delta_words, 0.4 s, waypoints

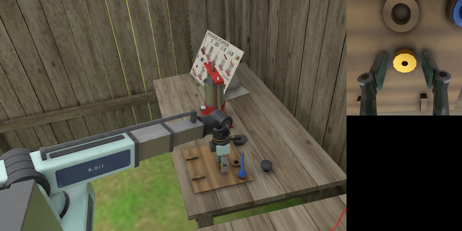R 89 915 907, 0 100 0, 15 0 -99, 50. Base. Camera 936, -7 57 81, 99 13 0

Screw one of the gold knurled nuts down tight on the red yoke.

R right 0 close 40 B500500500
